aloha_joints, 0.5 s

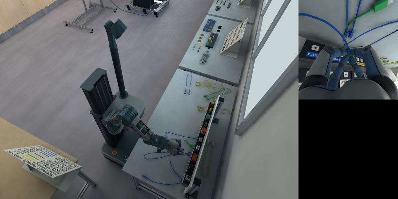R joints 86 -79 30 110 -27 12 -80, 563 -78 105, 47 38 -80, -2 90 43, 13, tips 0 -19 157, 19 0 157, 0 13 155, -12 0 155. Torso joints 580. Base. Camera 589 -611 1385, -27 53 -81, 90 44 -1
[1.502, -1.376, 0.516, 1.919, -0.467, 0.204, -1.391, 0.08, 0.000, -0.019, 0.157, 0.019, 0.000, 0.157, 0.000, 0.013, 0.155, -0.012, 0.000, 0.155, 0.580, 0.000, 0.000, 0.000]

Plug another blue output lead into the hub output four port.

[1.474, -1.641, 0.477, 2.045, -0.111, -0.136, -0.917, 0.00, 0.000, -0.016, 0.155, 0.013, 0.000, 0.154, 0.000, 0.014, 0.155, -0.012, 0.000, 0.155, 0.580, 0.000, 0.000, 0.000]
